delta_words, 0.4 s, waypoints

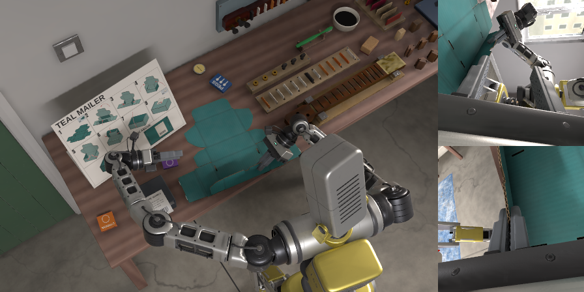R 159 1585 703, -62 62 -48, -40 28 87, 3. L -127 1463 690, 96 16 21, 22 -93 -29, 55. Base. Camera 1638, 1 90 44, 100 -1 0

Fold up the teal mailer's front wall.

R right 8 up 15 near 17 tipaway 21 ccw 1 tipleft 10 close 3 L right 0 B500500500
